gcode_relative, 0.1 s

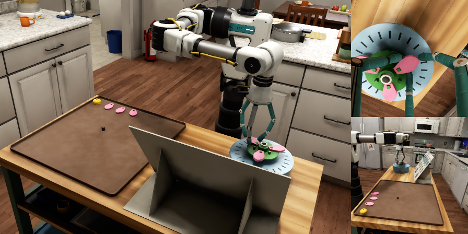R 469 178 116, 0 0 -100, -100 6 0, 38, tips 0 -24 199, 22 13 200, -23 13 200. Base. Camera 1444 299 728, -80 -33 -50, -41 91 5

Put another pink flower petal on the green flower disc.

G91 G1 X0.0 Y0.0 Z0.0 A0.0 B0.0 C0.0 S41.1
M100 (middle) -1.0 0.7 0.0
